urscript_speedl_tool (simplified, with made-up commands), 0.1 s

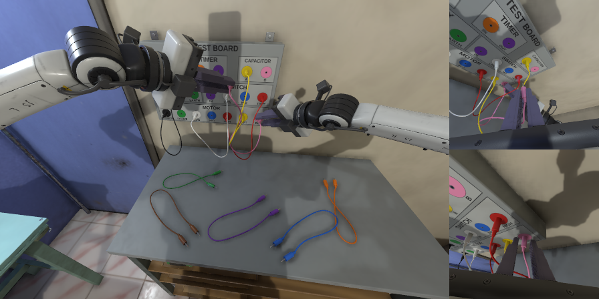R 135 295 518, -42 50 75, 71 70 -7, 26. L 6 139 415, 70 34 63, 47 -88 -5, 10. Base. Head 0 40. Camera 504, 0 64 77, 100 0 0

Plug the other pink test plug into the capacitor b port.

right: speedl(in_tool([-0.009, -0.003, -0.087, 0.00, 0.00, 0.00]), a=5)
right: rq_move(204)
left: speedl(in_tool([-0.002, 0.050, 0.045, 0.16, 0.03, 0.22]), a=5)
left: rq_move(255)
set_base([0.000, 0.000, 0.00])
set_head([0.00, 0.00])
